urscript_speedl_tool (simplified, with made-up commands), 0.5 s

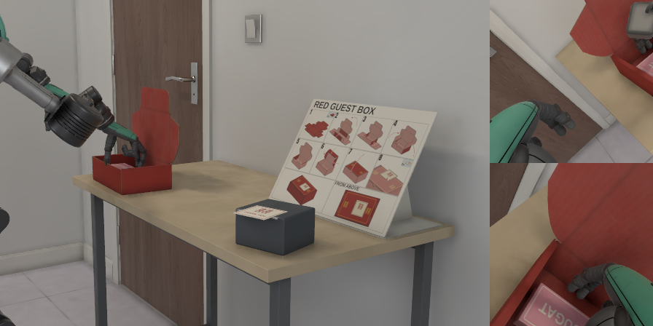R -349 347 1830, 0 100 0, 85 0 53, 80, tips 15 -1 125, 24 95 126, 7 94 126, -10 40 66, -21 39 59. L -555 252 1971, 1 100 0, -90 1 -43, 79, tips 15 0 124, 24 -94 125, 7 -94 125, -10 -40 66, -21 -39 59. Base. Camera 1146, 0 18 98, 100 -1 0

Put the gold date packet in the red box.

right: speedl(in_tool([0.002, -0.017, -0.106, 0.00, 0.00, 0.00]), a=5)
right: rq_move(41)
right: set_thumb([0.000, 0.000, 0.000])
right: set_index([0.000, 0.000, 0.000])
right: set_middle([0.000, 0.000, 0.000])
right: set_ring([0.000, 0.000, 0.000])
right: set_little([0.000, 0.000, 0.000])
left: speedl(in_tool([0.000, 0.000, 0.000, 0.00, 0.00, 0.00]), a=5)
left: rq_move(44)
left: set_thumb([0.000, 0.000, 0.000])
left: set_index([0.000, 0.000, 0.000])
left: set_middle([0.000, 0.000, 0.000])
left: set_ring([0.000, 0.000, 0.000])
left: set_little([0.000, 0.000, 0.000])
set_base([0.000, 0.000, 0.000])
